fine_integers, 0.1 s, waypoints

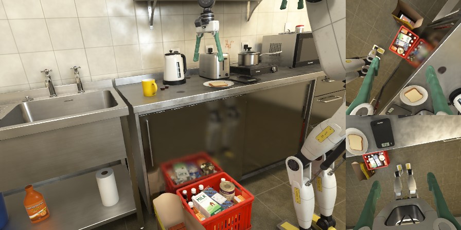R 352 -43 1337, 0 0 -100, 0 -100 0, 124. L 296 551 1113, -1 -1 -100, 91 42 -1, 124. Camera -542 1084 1207, 87 -35 -35, -39 -92 -7
35236,-4330,133679,-31398,-3,-38,12400,29556,55081,111294,16949,26446,-200,12400

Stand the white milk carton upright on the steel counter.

35265,-4425,133633,-31419,1,-13,12400,29127,55863,108349,18847,25146,-14,12400
